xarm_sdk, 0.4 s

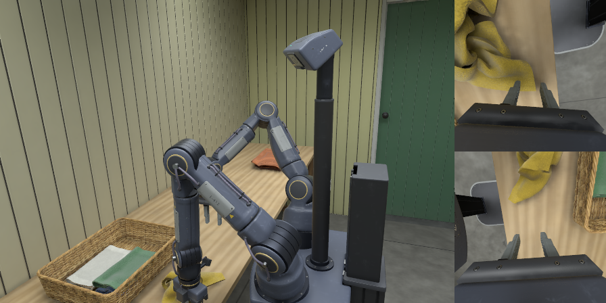R 398 -99 988, 0 7 -100, 100 0 0, 43. L 342 211 824, 5 -2 -100, -95 30 -5, 41. Base. Camera -139 954 1612, 39 -88 -28, -92 -39 -5
right.set_servo_cartesian([397.5, -99.0, 987.8, -180.0, -4.0, 90.2])
right.set_gripper_position(332)
left.set_servo_cartesian([342.3, 211.2, 823.9, -177.0, 0.0, -107.4])
left.set_gripper_position(317)
base.move(0.0, 0.0, 0.0)

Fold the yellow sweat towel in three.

right.set_servo_cartesian([397.4, -99.0, 987.9, -180.0, -4.0, 90.2])
left.set_servo_cartesian([342.9, 211.0, 822.4, -177.0, 0.0, -107.3])
left.set_gripper_position(312)
base.move(0.2, 0.0, 0.0)
